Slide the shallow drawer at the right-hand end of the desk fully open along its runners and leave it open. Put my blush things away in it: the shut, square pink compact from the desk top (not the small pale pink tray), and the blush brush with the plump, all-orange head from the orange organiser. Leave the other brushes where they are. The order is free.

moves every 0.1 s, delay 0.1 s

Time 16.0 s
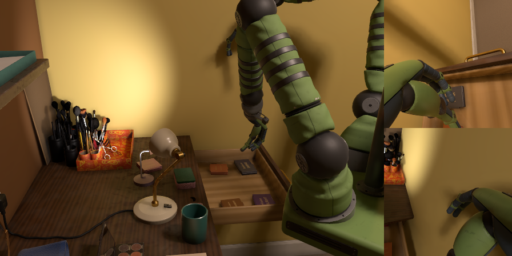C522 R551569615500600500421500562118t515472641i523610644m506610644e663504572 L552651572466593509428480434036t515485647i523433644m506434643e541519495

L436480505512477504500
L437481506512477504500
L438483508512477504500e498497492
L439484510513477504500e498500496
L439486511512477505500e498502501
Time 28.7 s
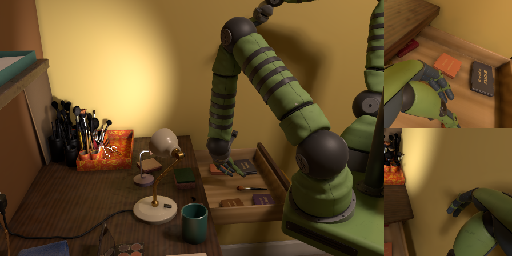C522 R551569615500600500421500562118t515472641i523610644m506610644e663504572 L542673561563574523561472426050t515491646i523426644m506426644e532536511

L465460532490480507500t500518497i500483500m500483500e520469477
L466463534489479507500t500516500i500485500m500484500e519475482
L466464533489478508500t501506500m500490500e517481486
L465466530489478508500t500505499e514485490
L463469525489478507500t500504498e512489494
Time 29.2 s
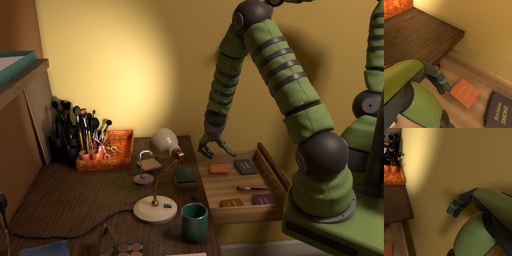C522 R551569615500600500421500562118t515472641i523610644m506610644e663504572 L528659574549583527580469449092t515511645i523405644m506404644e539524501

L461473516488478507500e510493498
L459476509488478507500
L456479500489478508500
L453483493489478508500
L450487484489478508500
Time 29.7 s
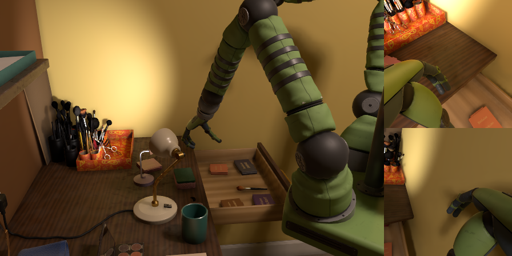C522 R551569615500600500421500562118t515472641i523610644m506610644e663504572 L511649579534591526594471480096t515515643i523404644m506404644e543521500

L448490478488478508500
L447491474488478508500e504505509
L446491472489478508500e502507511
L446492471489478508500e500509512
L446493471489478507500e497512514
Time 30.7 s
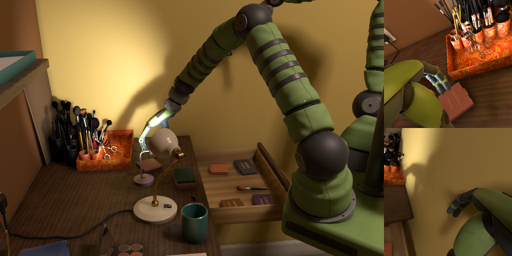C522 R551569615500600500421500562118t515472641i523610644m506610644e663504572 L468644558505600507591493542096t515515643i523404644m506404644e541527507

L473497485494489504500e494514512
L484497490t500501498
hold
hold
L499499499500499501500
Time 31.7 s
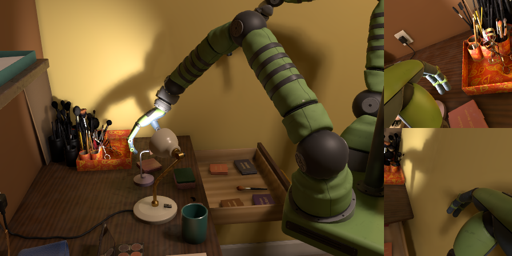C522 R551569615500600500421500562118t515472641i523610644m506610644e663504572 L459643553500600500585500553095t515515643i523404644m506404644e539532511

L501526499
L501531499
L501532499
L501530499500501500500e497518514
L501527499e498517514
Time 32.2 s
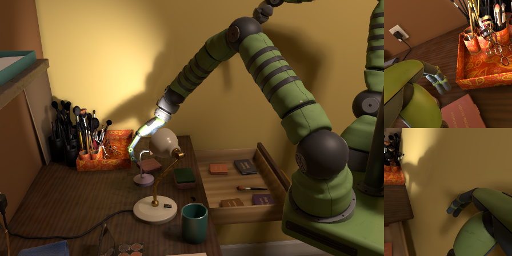C522 R551569615500600500421500562118t515472641i523610644m506610644e663504572 L459653553500600500585500553095t515515643i523404644m506404644e537536514

L503524500
L509518504500500500500
L517511509
L523505513
L527501515
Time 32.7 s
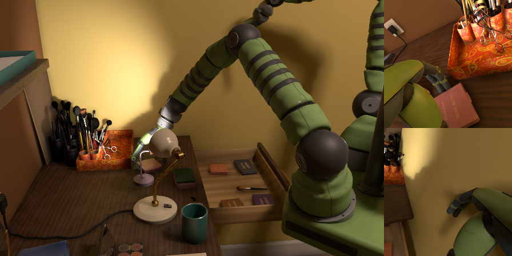C522 R551569615500600500421500562118t515472641i523610644m506610644e663504572 L462661555500600500585500553096t515515643i523404644m506404644e538541519

L528500515e516500508
L528499516e517501509
L528499516e517501508
L527499516
L528499516
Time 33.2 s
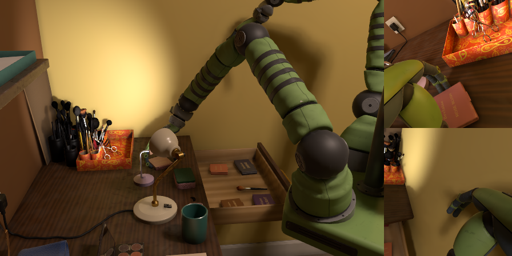C522 R551569615500600500421500562118t515472641i523610644m506610644e663504572 L472661561500600500585500553096t515515643i523404644m506404644e544541522

L528499515e505499502
L528499515
L527499515
L527499515
L528499516
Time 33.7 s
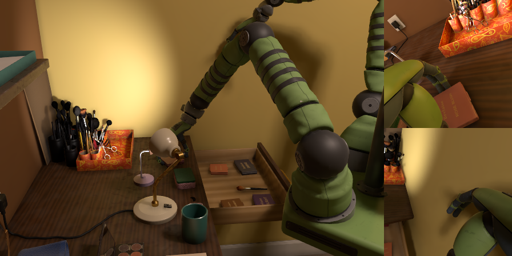C522 R551569615500600500421500562118t515472641i523610644m506610644e663504572 L483661568500600500585500553096t515515643i523404644m506404644e548540523

L528499516
L527499516
L524500513498500502500e519506511
L520502510497500505500e523510514
L517504508496500508500
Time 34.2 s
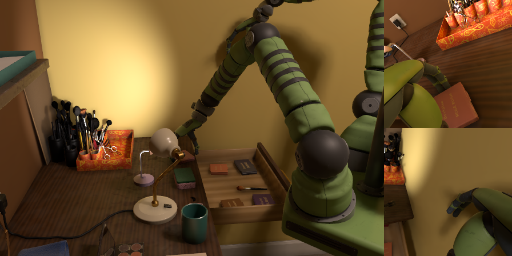C522 R551569615500600500421500562118t515472641i523610644m506610644e663504572 L493661574499600499585501553096t515515643i523404644m506404644e553541526

L513504507495500509500
L511504506495500509500
L510504505494500509500
L510505504494500509500
L509505504494500510500
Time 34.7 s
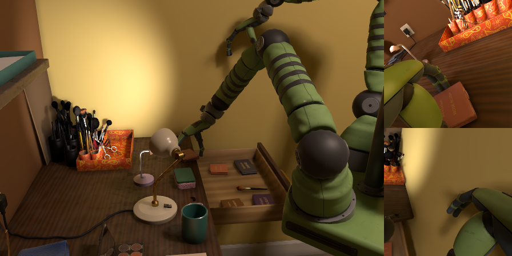C522 R551569615500600500421500562118t515472641i523610644m506610644e663504572 L497663576488599492584515552096t515515643i523404644m506404644e562546532

L509505505495500509500
L507505503496500508500
L506503502
L503501501498500503500
hold
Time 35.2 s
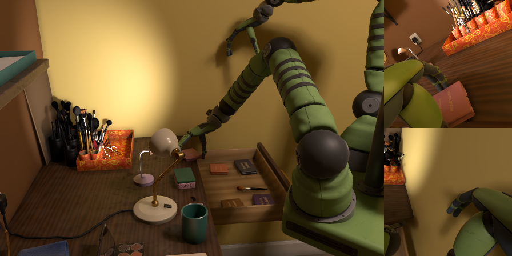C522 R551569615500600500421500562118t515472641i523610644m506610644e663504572 L499665578477596486582526551096t515515643i523404644m506404644e569553537

Lt500500502i500503500m500503500
Lt500495502i500509500m500508500
Lt500488501i500512500m500512500
Lt500488500i500505500m500505500
Li500505500m500505500
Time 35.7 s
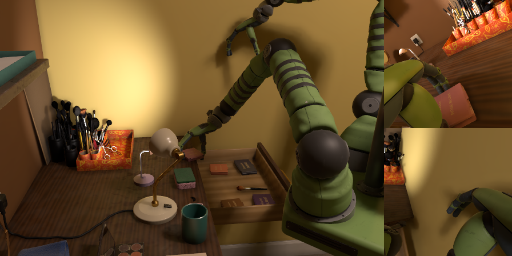C522 R551569615500600500421500562118t515472641i523610644m506610644e663504572 L499665578477596485582528551079t515507645i523413644m506412644e569554537

Li500499500m500504500
Lt500500501i500503500m500501500
Li499507500m500503499
Lt500496504i499509500m500504499
L500497499m500504499
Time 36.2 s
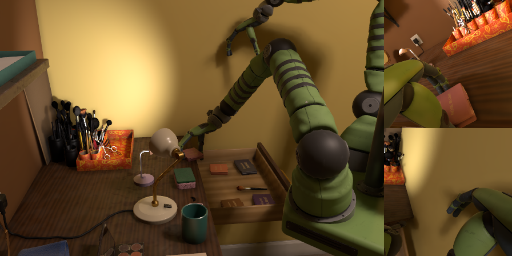C522 R551569615500600500421500562118t515472641i523610644m506610644e663504572 L500665578477596485582528551080t515508647i523413644m506412644e569554537

L500494499t500497501
L500491499t500497499m500502500
L500490499t500496498
L500492498
Lt501494500
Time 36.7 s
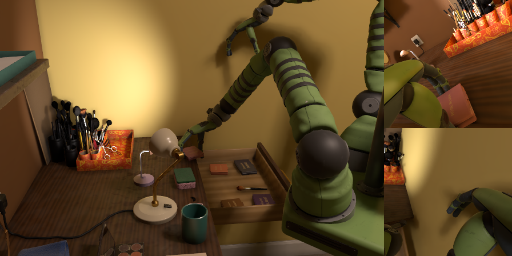C522 R551569615500600500421500562118t515472641i523610644m506610644e663504572 L499663578477596485582528551082t515511644i523414644m506413644e569552536

Lt501492502
L501498499
hold
hold
L500490499e503496498
L502483498501501499500
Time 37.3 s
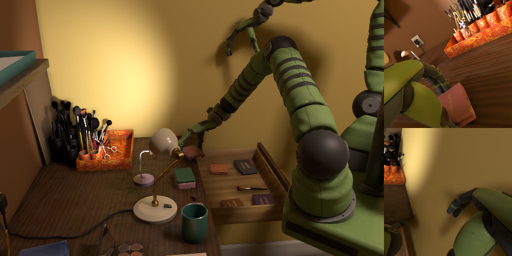C522 R551569615500600500421500562118t515472641i523610644m506610644e663504572 L500662578477596485582528551084t515511643i523413644m506412644e569552536

L514479495502503497500
L530482491504505493500
L547492487506508489500e512463477
L559503484507510486500e513463475
L563517483507510484500e513471480
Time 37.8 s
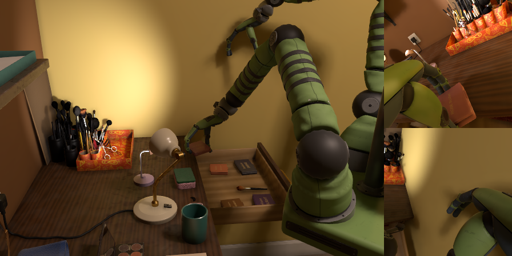C522 R551569615500600500421500562118t515472641i523610644m506610644e663504572 L509657576483598491586519547084t515511643i523413644m506412644e572543531

L560529484507510485500
L546543487505507488500
L531552491504505492500
L516552494e505528520
L507546497e505530520
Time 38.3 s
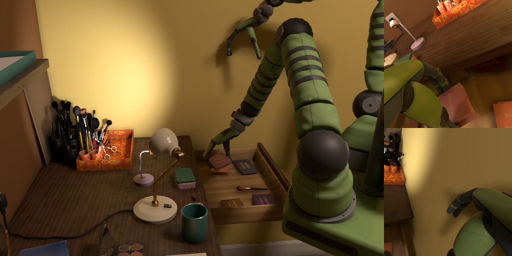C522 R551569615500600500421500562118t515472641i523610644m506610644e663504572 L529671572499600499593501538084t515511643i523413644m506412644e576538528

L503536498
L501528499
L500523499
L500520499t500494502i500505499m500503499
L500514499t500498501i500502500m500501500
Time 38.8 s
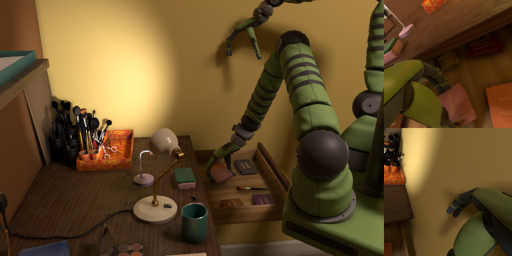C522 R551569615500600500421500562118t515472641i523610644m506610644e663504572 L530685572500600500593500537084t515511643i523413644m506412644e578548534

Lt500501502i500499500m500499500
L500502499t500500501i500499500m500499500
Li500498500m500498500
Lt500505498i500497500m500497500
Lt500508498i500491500m500491500
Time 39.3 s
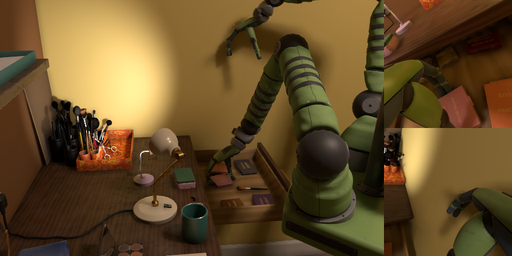C522 R551569615500600500421500562118t515472641i523610644m506610644e663504572 L530688572500600500593500537086t515512645i523411644m506410644e577550536

Lt500506499
Lt500501500
Lt500499500
hold
hold
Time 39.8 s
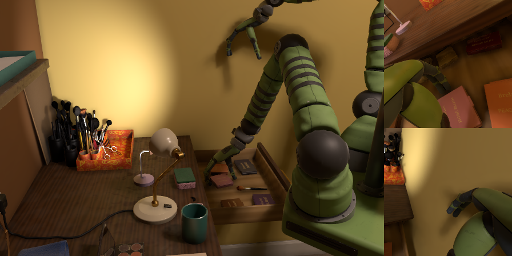C522 R551569615500600500421500562118t515472641i523610644m506610644e663504572 L530688572500600500593500537099t515516645i523402644m506402644e577550536

Lt500501498
hold
hold
hold
L500492499
L500483499
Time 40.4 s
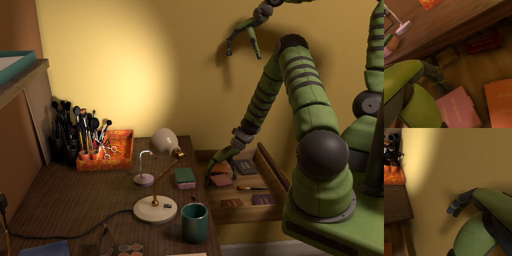C522 R551569615500600500421500562118t515472641i523610644m506610644e663504572 L530688572500600500593500537099t515516643i523402644m506402644e577550536

L500469499e499478487
L500458499t500503500i500497500m500497500e499470481
L500446499t500506500i500491500m500491500e498463475
L500440499t500509499i500488500m500488500e495459471
L500438499t500507499e495460469
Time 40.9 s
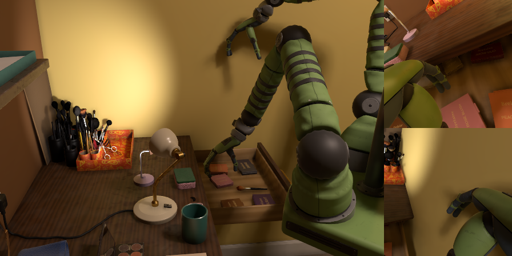C522 R551569615500600500421500562118t515472641i523610644m506610644e663504572 L530676572500600500593500537106t515520643i523399644m506399644e577542531

L500442498t500505498e494464470
L500452499e495472475
L500463499e496480481
L501477499
hold
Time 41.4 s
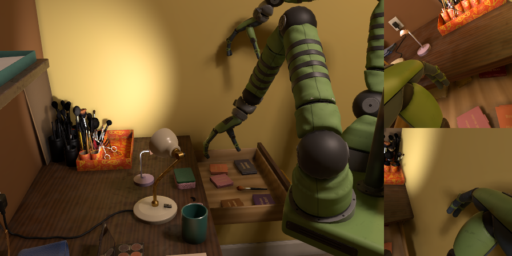C522 R551569615500600500421500562118t515472641i523610644m506610644e663504572 L530656572500600500593500537118t515528641i523390644m506390644e575528520

hold
hold
hold
hold
hold
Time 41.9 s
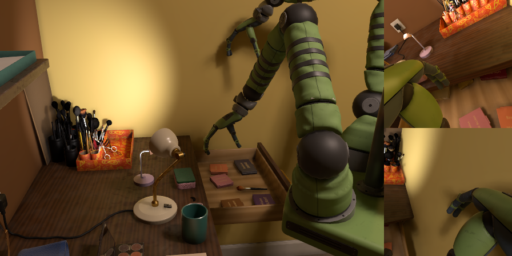C522 R551569615500600500421500562118t515472641i523610644m506610644e663504572 L530653572500600500593500537118t515528640i523390644m506390644e575527518

hold
hold
hold
hold
hold
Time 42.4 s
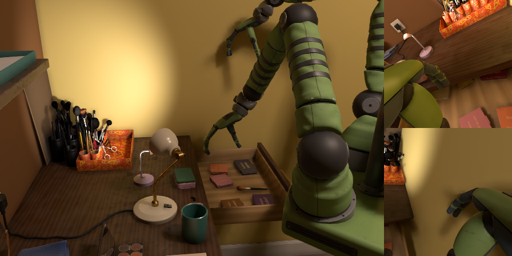C522 R551569615500600500421500562118t515472641i523610644m506610644e663504572 L530653572500600500593500537118t515528640i523390644m506390644e575527518

hold
hold
hold
hold
hold
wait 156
done
